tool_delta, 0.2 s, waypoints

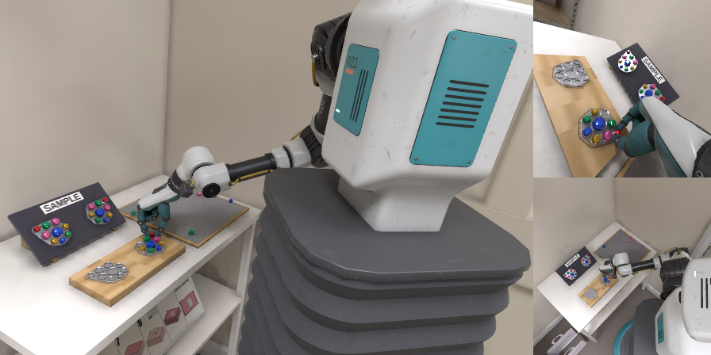R -217 550 859, 0 100 0, -100 0 -7, 2, tips 15 35 124, 17 58 125, 7 45 62, -10 43 55, -22 42 51. Base. Camera 591, 6 38 92, 99 -15 0

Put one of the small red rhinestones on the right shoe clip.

R500500500500500500505t500496500i500504500m500500500r500499500l501499500 B500500500
